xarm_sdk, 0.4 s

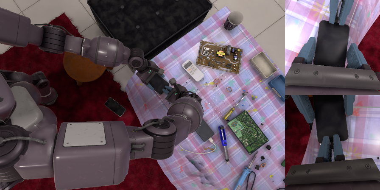R 756 -311 44, -16 67 -72, 97 23 -1, 9. L 739 -238 43, 16 -69 -71, -97 -23 0, 72. Camera 563 -362 1058, 8 10 -99, 80 -59 0
right.set_servo_cartesian([755.5, -311.1, 44.2, -179.3, -43.7, 102.6])
right.set_gripper_position(85)
left.set_servo_cartesian([739.1, -237.9, 42.7, -179.7, -45.1, -77.1])
left.set_gripper_position(655)

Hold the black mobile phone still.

right.set_servo_cartesian([756.0, -311.5, 45.2, -179.4, -43.6, 102.6])
right.set_gripper_position(299)
left.set_servo_cartesian([738.8, -237.6, 43.0, -179.8, -45.2, -77.2])
left.set_gripper_position(549)
